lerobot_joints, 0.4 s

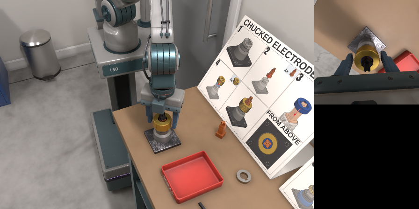R joints -21 35 -30 93 20 57 20, 601 0 85, 0 0 -100, 58 81 0, 64. Torso joints 529. Base. Camera 1122 -184 712, -67 22 -71, 31 95 -1
{"j1.pos": -21.1, "j2.pos": 35.3, "j3.pos": -30.2, "j4.pos": 93.5, "j5.pos": 20.5, "j6.pos": 56.7, "j7.pos": 20.0, "grip.pos": 58, "t1.pos": 529.4, "forward.pos": 0.0, "left.pos": 0.0, "turn_left.pos": 0.0}

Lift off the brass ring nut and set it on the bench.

{"j1.pos": -29.4, "j2.pos": 39.0, "j3.pos": -43.1, "j4.pos": 93.6, "j5.pos": 29.9, "j6.pos": 59.4, "j7.pos": 64.6, "grip.pos": 58, "t1.pos": 529.4, "forward.pos": 0.0, "left.pos": 0.0, "turn_left.pos": 0.0}
